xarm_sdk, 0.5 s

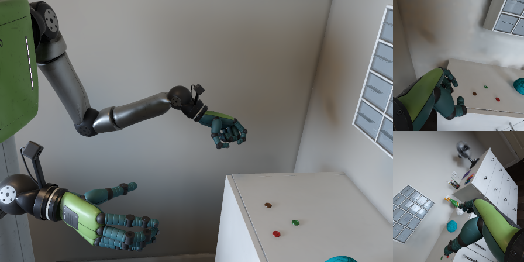R 475 -234 243, 83 55 -7, 55 -84 -3, 96, tips 15 -12 123, 21 106 124, 4 106 125, -13 107 122, -28 104 102. L 637 220 138, 47 -57 -67, -81 -58 -7, 16, tips 17 -25 107, 17 -69 107, 6 -44 74, -10 -40 66, -22 -39 59. Camera 615 -766 674, -8 89 -45, 99 13 7
right.set_servo_cartesian([474.6, -234.3, 242.6, -157.9, -85.7, 11.2])
right.set_gripper_position(850)
right.move_thumb(14.9, -12.0, 123.1)
right.move_index(21.1, 105.6, 124.2)
right.move_middle(3.9, 106.3, 125.3)
right.move_ring(-12.6, 106.7, 121.6)
right.move_little(-28.2, 104.3, 102.2)
left.set_servo_cartesian([637.3, 219.6, 137.7, -174.0, -47.4, -59.0])
left.set_gripper_position(144)
left.move_thumb(17.4, -25.0, 106.6)
left.move_index(17.2, -68.6, 107.4)
left.move_middle(6.0, -43.9, 74.3)
left.move_ring(-10.0, -40.5, 66.2)
left.move_little(-21.6, -38.6, 59.3)

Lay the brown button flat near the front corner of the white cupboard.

right.set_servo_cartesian([474.5, -234.3, 242.6, -158.1, -85.7, 11.5])
left.set_servo_cartesian([703.1, 177.4, 74.9, -178.7, -36.7, -60.3])
left.set_gripper_position(148)
left.move_thumb(17.5, -24.8, 106.6)
left.move_index(17.2, -68.8, 107.2)
left.move_middle(6.0, -44.1, 74.6)
left.move_ring(-10.1, -40.6, 66.3)
left.move_little(-21.4, -38.5, 59.3)
